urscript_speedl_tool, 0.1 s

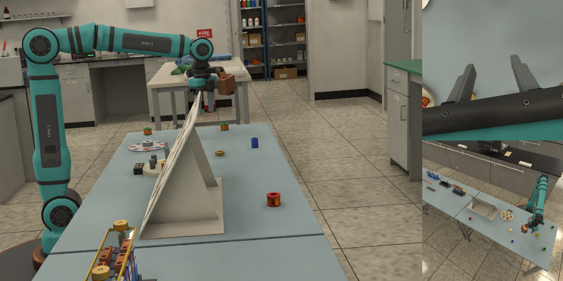R -49 360 2016, 0 100 -1, 66 1 75, 55. Base. Camera 488, -2 23 97, 100 8 0

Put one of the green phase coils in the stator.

speedl(in_tool([0.060, 0.217, 0.050, 0.08, 0.00, -0.66]), a=5)
rq_move(128)
set_base([0.000, 0.000, 0.00])
